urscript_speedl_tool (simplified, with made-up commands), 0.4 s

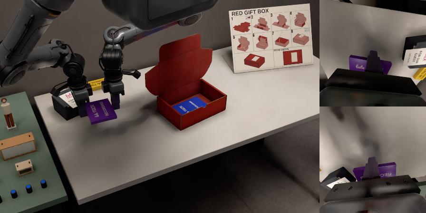R -181 925 1280, -2 100 -1, 39 -1 -92, 0. L -300 924 1232, 3 100 1, -39 0 92, 0. Base. Camera 1045, -1 59 81, 100 1 0

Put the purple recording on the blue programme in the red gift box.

right: speedl(in_tool([0.000, 0.000, 0.000, 0.00, 0.00, 0.00]), a=5)
right: rq_move(255)
left: speedl(in_tool([0.000, 0.000, 0.000, 0.00, 0.00, 0.00]), a=5)
left: rq_move(255)
set_base([-0.034, -0.026, -0.001])
